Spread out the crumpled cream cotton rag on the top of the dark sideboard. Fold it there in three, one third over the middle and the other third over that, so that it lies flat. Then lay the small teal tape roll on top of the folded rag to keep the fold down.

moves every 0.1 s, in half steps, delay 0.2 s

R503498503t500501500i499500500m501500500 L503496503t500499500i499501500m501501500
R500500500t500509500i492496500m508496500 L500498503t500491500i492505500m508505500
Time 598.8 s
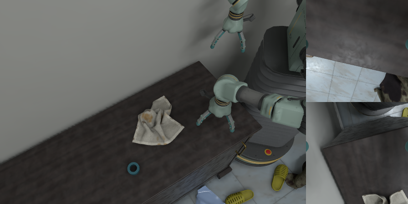C558 R574702454500600500474500403142t500418647i571541647m429541647e608613508 L549724362500600500526500597142t500582647i571459647m429459647e598639318

R496502499t500512500i490494500m510494500 L494500503t500488500i490506500m510506500
R494502497t500511500i491494500m509494500 L492500503t500489500i490505500m510505500
Rt500508499i491495499m509495499 L494500503t500492500i491505500m509505500
R499498499t500506500i491495500m509495500 Lt500494500i490505500m510505500
Rt500505500i491495500m509495500 Lt500495500i490506500m510506500
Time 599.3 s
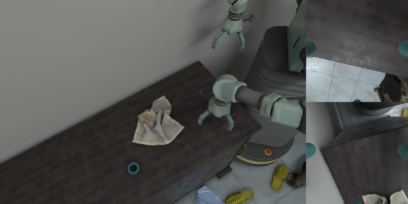C558 R573702454500600500474500403125t500430647i561535647m439535647e608613508 L548725362500600500526500597125t500570647i561465647m439465647e597639318

Rt500506500i490494500m510494500 Lt500495500i491506500m509506500
Rt500507500i490494500m510494500 Lt500493500i490506500m510506500
Rt500508500i490494500m510494500 Lt500492500i490506500m510506500
Rt500508500i490494500m510494500 Lt500492500i490506500m510506500
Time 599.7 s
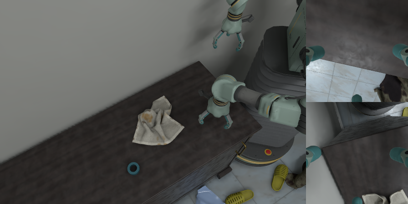C558 R572703453500600500474500403103t500437647i550529647m450529647e608614507 L548725363500600500526500597103t500563647i550471647m450471647e596639319

R504496504t500508500i490494500m510494500 L504494501t500492500i490506500m510506500
Rt500508500i490494500m510494500 Lt500492500i489506500m511506500
Rt500508500i490494500m510494500 L506494503t500492500i490505500m510505500
R506496503t500511500i495497500m505497500 Lt500489500i495503500m505503500
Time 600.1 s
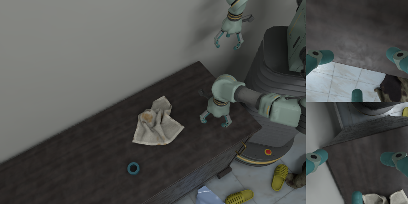C558 R572703453500600500474500403078t500447647i538522647m462522647e608614507 L548725363500600500526500597078t500553647i538478647m462478647e596639319

Rt500512500i496498500m504498500 Lt500488500i497502500m503502500
Rt500512500 Lt500488500
Rt500502499i494497498m506497498 Lt500498499i494503498m506503498
Rt500503500i499500500m501500500 Lt500496500i499500500m501500500
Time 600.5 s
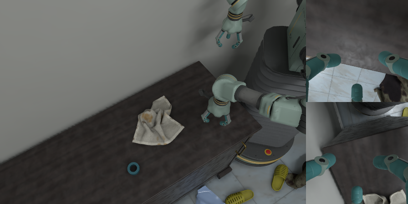C558 R573702454500600500474500403057t500459647i530517647m470517647e608613508 L548724363500600500525500597057t500541647i530483647m470483647e597639318

R503498500t500502500 Lt500497500
R503500497497496500500
R504502493496492499500i501500500m499500500e494506497
R505504488493486499500e493506496
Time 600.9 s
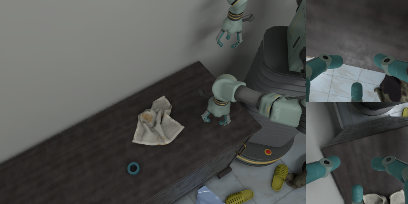C558 R573702454500600500474500403050t500465647i527516646m473516646e608613508 L548724363500600500526500597049t500534647i527484647m473484647e597639318

R505504483490482496500e493506493
R505506477487476496500e491508495
R505506472484472496500e488512495
R504508466481468496500e487512493
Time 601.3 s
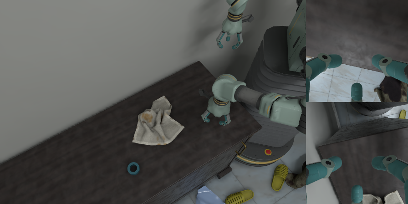C558 R573703452501600497480497402050t500467647i528516647m472516647e607614507 L548724363500600500526500597049t500533647i528483647m472483647e597639318

R506508462477464498500e486514495
R504510457476460500500e484514494
R501510452472456501500e484516494
R498508449469454504500e483518492
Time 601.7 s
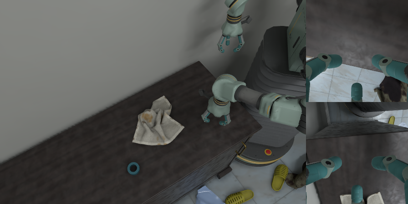C558 R573704446505599488496488401050t500467647i528516647m472516647e606615506 L548724363500600500526500597049t500533647i528483647m472483647e597639318

R494506445465452508500e483518492
R491504442464452513500e481520491
R488504440462450517500e481520491
R483502438463450523500e480522489
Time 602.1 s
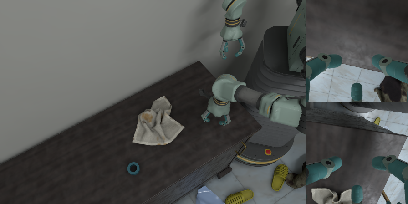C558 R573706438508596474521473406050t500467647i528516647m472516647e604617505 L548724363500600500526500597049t500533647i528483647m472483647e597639318

R478500439462452530500e480524489
R469498439462454535500e480524489
R464498442463456540500e478526488
R457498446465458544500e478526488
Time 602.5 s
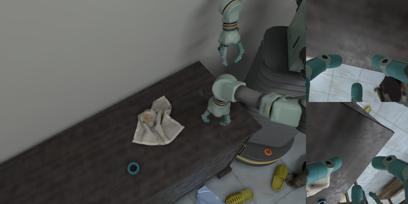C558 R570707427507590457549459423050t500467647i528516647m472516647e601620504 L548724363500600500526500597049t500533647i528483647m472483647e597639318

R450498451468460549500e478526488
R443500456471464555500e478528488
R438500461475468559500e480528487
R434502469481472562500e480528487
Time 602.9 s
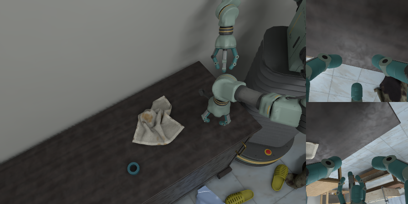C558 R563707417500581441574460446050t500467647i528516647m472516647e599623502 L548724363500600500526500597049t500533647i528483647m472483647e597639318

R431504477490476564500e480528487
R427504484496478567500e480528487
R428508493501482566500e481528485
R426512500507484566500e482528487
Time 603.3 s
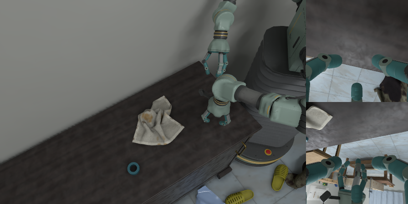C558 R551707411486571431591482463050t500467647i528516647m472516647e596627500 L548724363500600500526500597049t500533647i528483647m472483647e597639318

R425516510514486565500
R429518518521488563500
R432522524526490560500e484526485
R437524529530492555500e485526484
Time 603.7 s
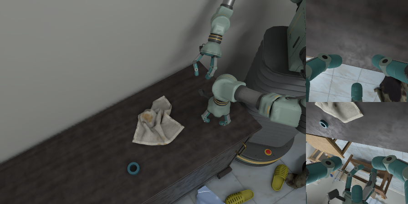C558 R539709410468565431595517472050t500467647i528516647m472516647e593631498 L548724363500600500526500597049t500533647i528483647m472483647e597639318

R442526533535494551500e487526485
R446528537539494547500e487526485
R451528542540494542500e488524486
R458530543541494538500e488522486
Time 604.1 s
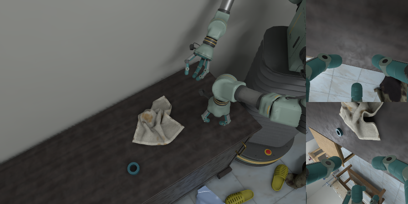C558 R527713415452562439585549482050t500467647i528516647m472516647e591634497 L548724363500600500526500597049t500533647i528483647m472483647e597639318

R462528544542494534500e490520485
R469528542542494528500e491518483
R475526542541494524500e491518486
R480526539538494518500e492518488
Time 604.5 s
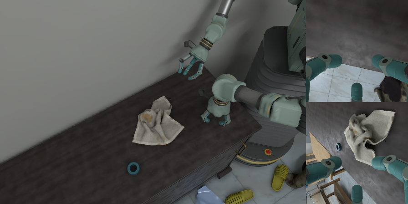C558 R519718422440563451573569499050t500467647i528516647m472516647e589638495 L548724363500600500526500597049t500533647i528483647m472483647e597639318

R484522537535496516500e494514489
R489520533532496513500e494514489
R491516530529496510500e494512489
R494514524523496508500e495510490
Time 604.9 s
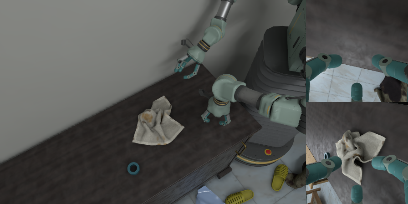C558 R515723428434565463564575517050t500467647i528516647m472516647e588640494 L548724363500600500526500597049t500533647i528483647m472483647e597639318

R498510520517498505500e497508489
R501506514513498504500e497508492
R502502510
hold
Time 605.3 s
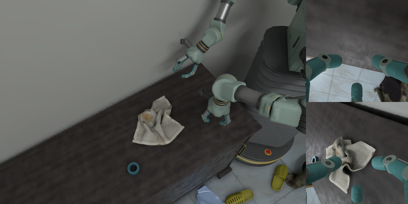C558 R513725432432567471560575528050t500467647i528516647m472516647e588641493 L548724363500600500526500597049t500533647i528483647m472483647e597639318

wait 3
R503498500
R502498489500496503500
R502496469500492503500e491522492
R501494443497486506500e486538492
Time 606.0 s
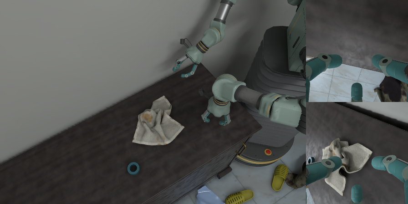C558 R513726434431567473560574531050t500467647i528516647m472516647e587642493 L548724363500600500526500597049t500533647i528483647m472483647e597639318

R498492419495482506500e480556492
R495488403492476509500e476572491
R490482393491474513500e474588490
R486474392489476515500e476600491
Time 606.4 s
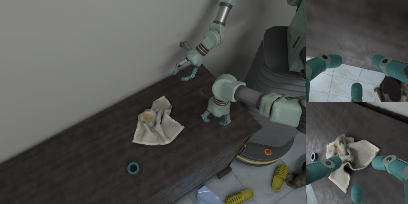C558 R512726426431565468556576534050t500467647i528516647m472516647e586646492 L548724363500600500526500597049t500533647i528483647m472483647e597639318

R479472402488478516500e478610491
R471470416488484516500e483622489
R462476441488488513500e488624489
R455486466489494512500e494628486 Le494502503
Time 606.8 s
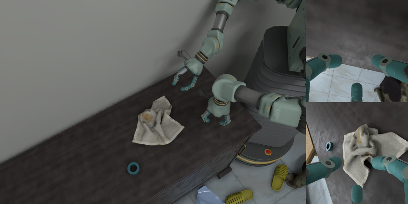C558 R510723408433559456546581537050t500467647i528516647m472516647e582660491 L548724363500600500526500597049t500533647i528483647m472483647e597639318

R449500494490498507500e499626486
R447520516494502503500e506622484
R449538535497506500500e512614484
R455556546498506496500e515602484
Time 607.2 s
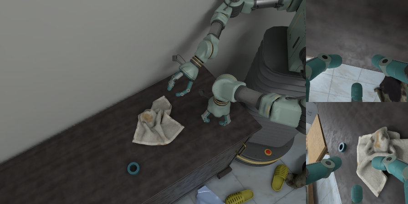C558 R502720400432552449539585535050t500467647i528516647m472516647e580679490 L548724363500600500526500597049t500533647i528483647m472483647e597639318

R464564551500506494500e516590485
R474566549501506493500e518576487
R483560545502504491500e517558488
R493548534503504494500e512544487
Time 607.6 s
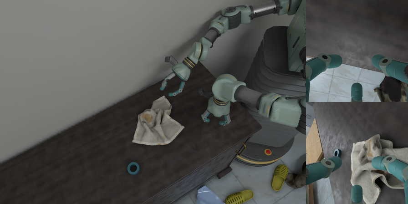C558 R494727406431553450541585532050t500467647i528516647m472516647e582696488 L548724363500600500526500597049t500533647i528483647m472483647e597639318

R498530523501502496500e508526488
hold
hold
hold
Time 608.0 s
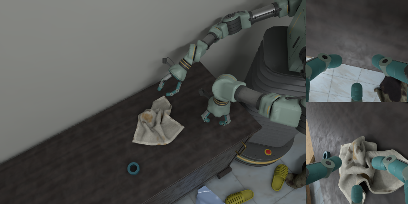C558 R492737412432556452545583532050t500467647i528516647m472516647e585704488 L548724363500600500526500597049t500533647i528483647m472483647e597639318

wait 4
R506494503
hold
hold
hold
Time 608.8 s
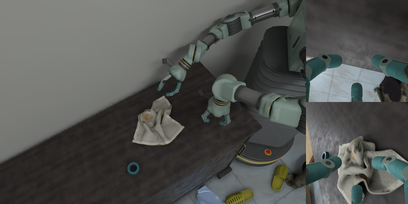C558 R492737412432556452546583532050t500467647i528516647m472516647e585705487 L548724363500600500526500597049t500533647i528483647m472483647e597639318

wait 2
L503496503503498500500
L504496504506496500500
L507496507510494501500e507502495
L507496510514492499500e510502493
L510494512520488499500e514504491
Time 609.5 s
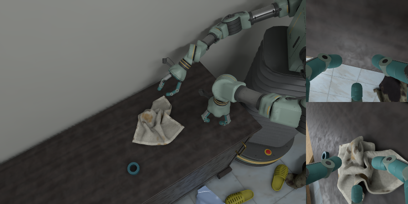C558 R492737413432556452546583532050t500467647i528516647m472516647e585705488 L548724363500600501525499597049t500533647i528483647m472483647e597639318

R504496501 L509492517524484498500e516508485
L509492519530480497500e520512481
L505490524534478499500e522514479
L502486527540474501500e527518476
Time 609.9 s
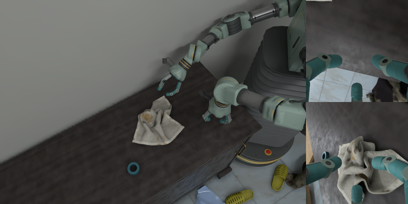C558 R492737413432556452546583532050t500467647i528516647m472516647e585705488 L549724365501599511519489598049t500533647i528483647m472483647e600640316

L498482531545470501500e529520475
L494476533548468501500e530526473
L487472534552464502500e531530472
L479466535555460502500e531536472
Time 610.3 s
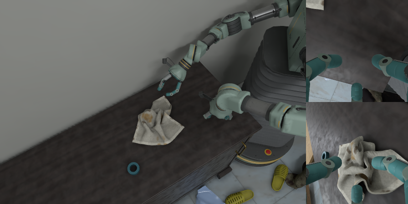C558 R492737412432556452546583532050t500467647i528516647m472516647e585705488 L549722369498595531506470595049t500533647i528483647m472483647e604642312

L470462532561454502500e533540470
L461456527562452500500e530546471
L453452519564448502500e529552472
L444450511565444500500e524560474
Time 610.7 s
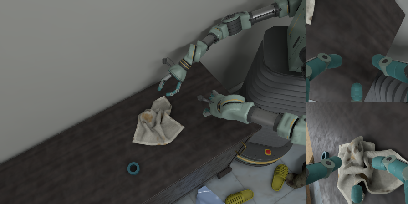C558 R492737412432556452546583532050t500467647i528516647m472516647e585705488 L546718375489582556487443581049t500533647i528483647m472483647e610647307

L435452503566440499500e523562475
L429454491566436496500e516564480
L423460478566434493500e516570480
L419470466566432488500e509572484
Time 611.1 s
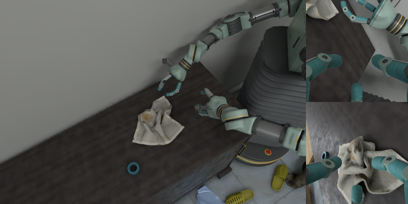C558 R492737412432556452546583532050t500467647i528516647m472516647e585705488 L536710378469558575467419549049t500533647i528483647m472483647e615654303

L416484458563432485500
L415500451562432481500
L414518445557432477500
L416536444551430471500
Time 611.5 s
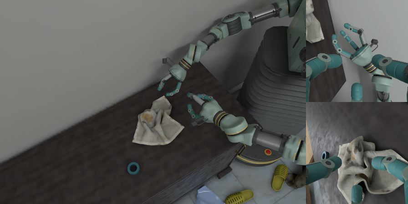C558 R492737412432556452546583532050t500467647i528516647m472516647e585705488 L522704374443533575452412503049t500533647i528483647m472483647e617664300

L420556445544432467500
L425574452535434462500
L431588460527438459500
L442598474518444454500e442562528
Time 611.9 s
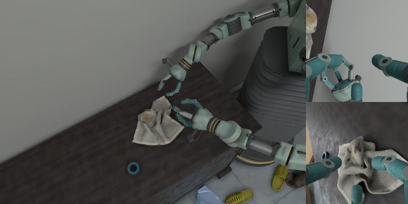C558 R492737412432556452546583532050t500467647i528516647m472516647e585705488 L507708365422523558448425459049t500533647i528483647m472483647e615677300

L453602489508452450500e433550534
L466598504501460449500e425534540
L477590516492468449500e425530543
L490580529487476450500e421518547
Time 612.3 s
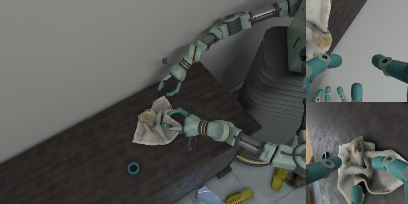C558 R492737412432556452546583532050t500467647i528516647m472516647e585705488 L496724358414537534450445433049t500533647i528483647m472483647e607687304

L500568533482482448500e423510548
L509556538481490450500e424500550
L517542538477494451500e426490551
L521528536474500454500e433486549
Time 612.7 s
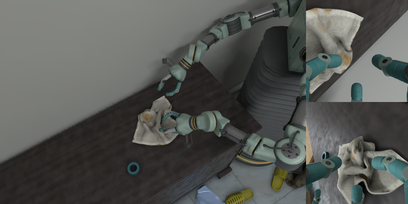C558 R492737413432556452546583532050t500467647i528516647m472516647e585705488 L493739361424562519447456428049t500533647i528483647m472483647e596690310

L524514533473502459500e435478549
L524502527472506463500e438472549
L525494523472508466500e447472546
L523486516472508469500e452470543
